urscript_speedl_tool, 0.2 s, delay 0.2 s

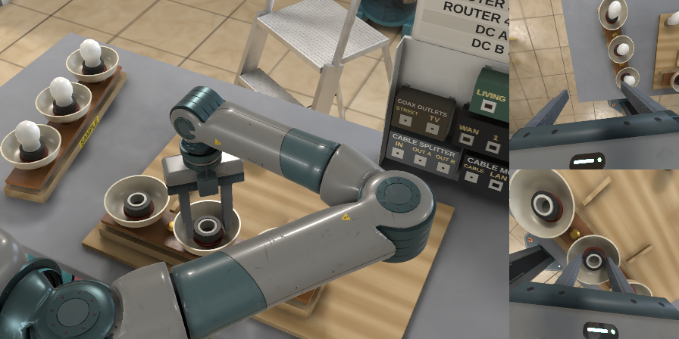R -90 953 836, 0 100 0, 97 0 26, 57. L -591 712 1193, 0 100 0, 91 0 -43, 128. Base. Camera 1917, 0 70 72, 100 1 0

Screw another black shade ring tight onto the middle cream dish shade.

speedl(in_tool([0.000, 0.000, 0.000, 0.01, 0.00, 1.83]), a=5) # right
rq_move(182) # right
speedl(in_tool([0.000, 0.000, 0.000, 0.00, 0.00, 0.00]), a=5) # left
rq_move(0) # left
set_base([0.000, 0.000, 0.00])
